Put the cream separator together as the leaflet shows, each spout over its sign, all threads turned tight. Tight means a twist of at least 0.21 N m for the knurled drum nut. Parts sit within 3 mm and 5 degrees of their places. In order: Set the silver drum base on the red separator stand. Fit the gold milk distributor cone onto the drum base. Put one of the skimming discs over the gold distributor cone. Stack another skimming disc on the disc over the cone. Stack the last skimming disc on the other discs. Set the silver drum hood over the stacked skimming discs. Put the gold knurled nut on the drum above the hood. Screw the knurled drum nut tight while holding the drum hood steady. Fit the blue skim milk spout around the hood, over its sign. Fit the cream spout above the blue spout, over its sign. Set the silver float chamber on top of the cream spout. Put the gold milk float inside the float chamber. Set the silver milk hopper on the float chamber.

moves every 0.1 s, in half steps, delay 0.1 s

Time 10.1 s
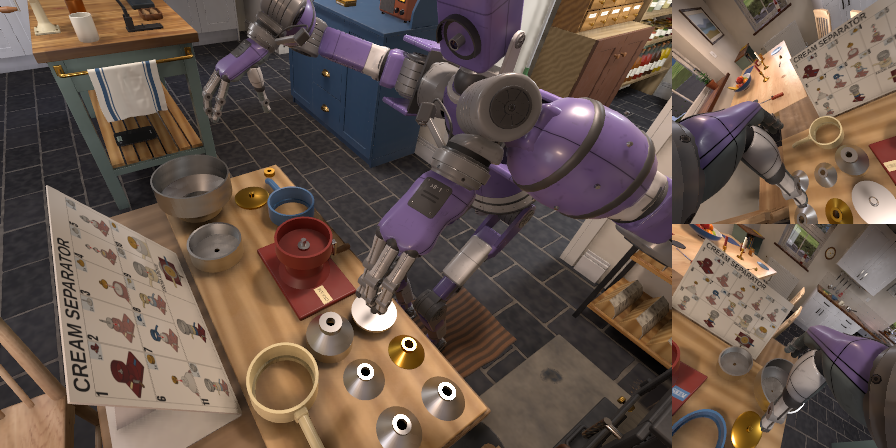C543 R453594431495600496415494447096t515488623i521606624m504606625r487607622e482579514 L524594327500600500571500570096t515512623i521394624m504394625r487393622e610576333

R500504520505508494500e498506499
hold
hold
hold
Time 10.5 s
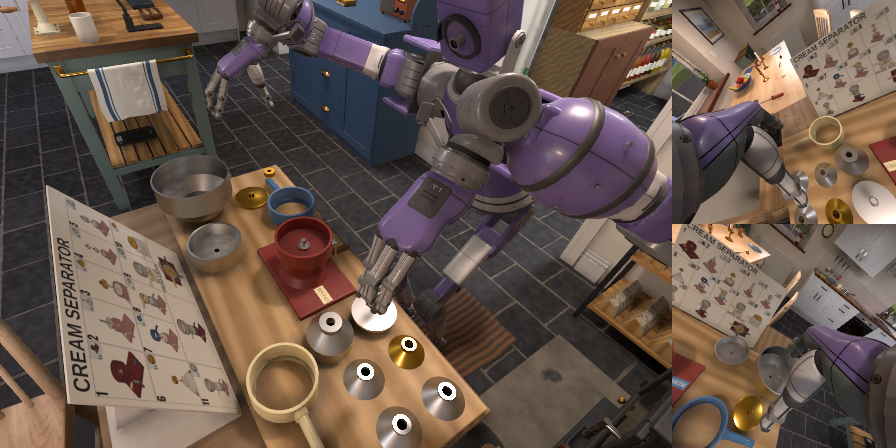C543 R453594436500600500412500453096t515488623i521606624m504606625r487607622e482580515 L524594327500600500571500570096t515512623i521394624m504394625r487393622e610576333

hold
R500500500 Lr500503501
Li501500500m501500500r500525500
Li502500500m502500500r501555484
Lr502560458
Li502500500r503540446
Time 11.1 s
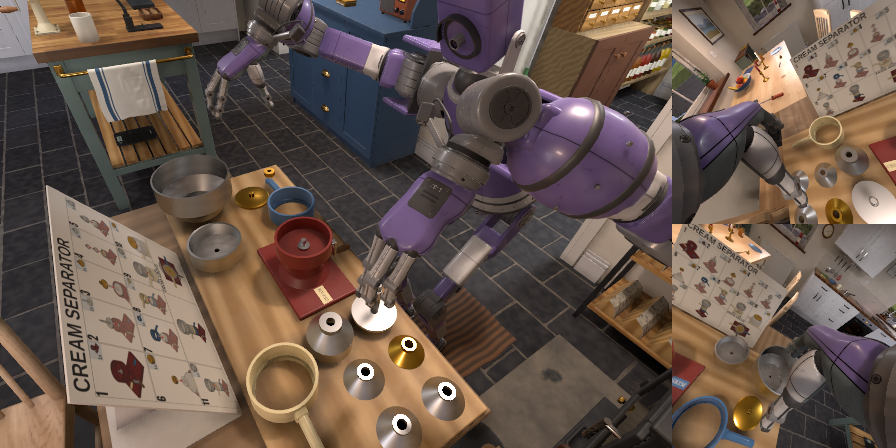C543 R453594436500600500412500453096t515488623i521606624m504606625r487607622e482580515 L524594327500600500571500570096t515512623i522395624m505394625r488420621e610576333

Lr502513463
Lr501502483
Lr500500495
L500504503t500497501i500506501m500503500r500500497
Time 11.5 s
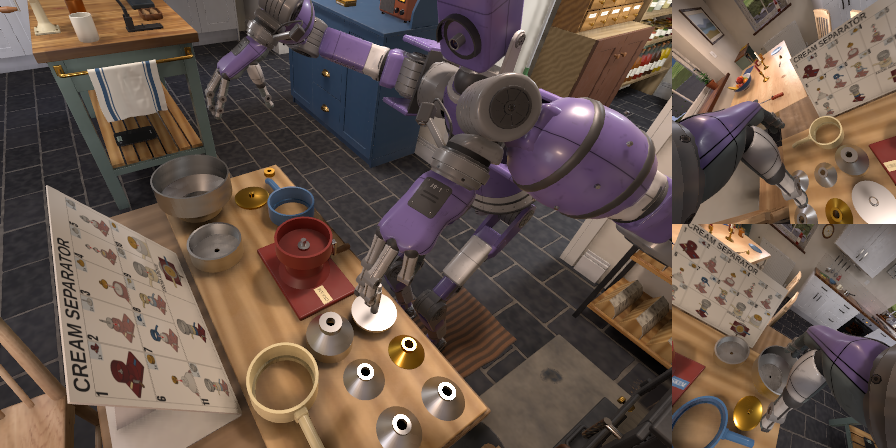C543 R453594436500600500412500453096t515488623i521606624m504606625r487607622e482580515 L524594327500600500571500570096t515512623i524395624m506394625r490460569e610576333

L502518514500504500500t500491501i500512501m500509500
L502534527500508500500t500488501i500514501m500512500
L504546535500510500500t500489500i500512500m500512500
L503550540500510500500t500489500i500511500m500512500
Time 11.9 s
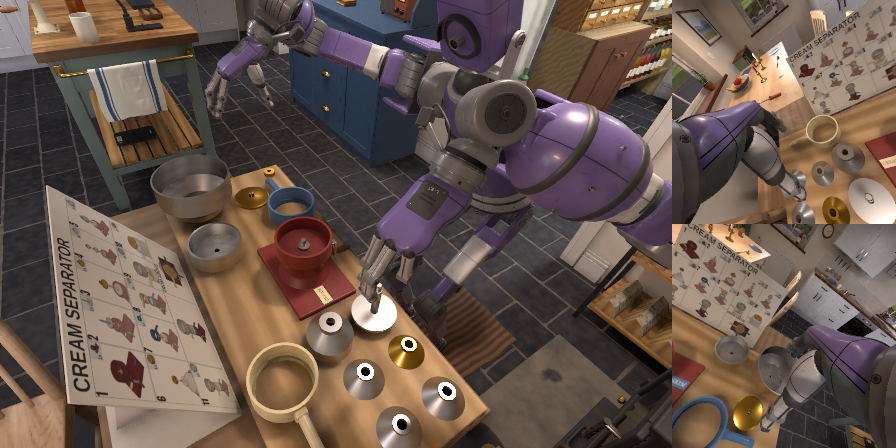C543 R453594436500600500412500453096t515488623i521606624m504606625r487607622e482580515 L524598330500600500573500568085t515504624i524406626m506402625r490460566e611578333

L503548540500512500500t500487500i500511500m500512500
L503550540500512500500t500486500i500511500m500512500
L503550540502512501500t500488500i500512500m500512500
L504550541502512501500t500489500i500512500m500512500
